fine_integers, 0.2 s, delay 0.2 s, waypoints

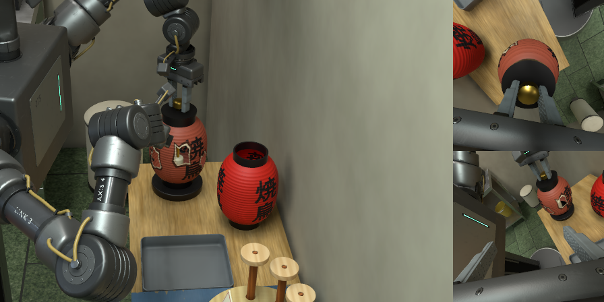R 345 -83 357, -23 81 -54, 93 2 -37, 110. L 392 212 255, 0 0 -100, -85 53 0, 31. Camera 605 -1321 1137, -5 84 -55, 99 10 6
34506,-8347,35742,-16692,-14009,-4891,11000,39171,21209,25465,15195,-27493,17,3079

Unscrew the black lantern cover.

34479,-8334,35746,-16693,-14011,-4891,11000,39098,21219,25346,25469,-18396,14,74
